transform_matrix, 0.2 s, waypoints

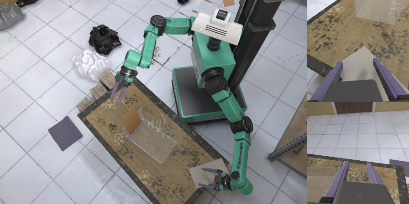R 583 193 596, 51 61 -60, 68 -71 -14, 40. L 185 586 340, 65 -36 -68, -40 -91 10, 70. Camera 420 751 1618, -2 -45 -89, -99 13 -4
right matrix: 0.518 0.685 0.513 0.583 0.339 -0.715 0.611 0.193 0.785 -0.143 -0.603 0.596; gripper: 0.040
left matrix: 0.649 -0.402 0.646 0.185 -0.209 -0.911 -0.357 0.586 0.731 0.097 -0.675 0.340; gripper: 0.070

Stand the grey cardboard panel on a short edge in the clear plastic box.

right matrix: 0.519 0.684 0.512 0.583 0.340 -0.715 0.611 0.193 0.785 -0.143 -0.603 0.596
left matrix: 0.619 -0.304 0.724 0.179 -0.062 -0.938 -0.342 0.586 0.783 0.167 -0.600 0.344
